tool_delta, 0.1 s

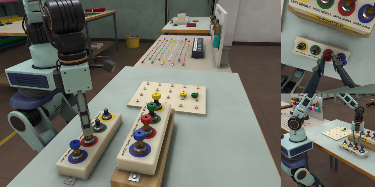R -159 324 454, 1 100 0, 30 0 -95, 25. Base. Camera 1277, -2 46 89, 100 3 0

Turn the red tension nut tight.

R499499500499500555496 B500500500
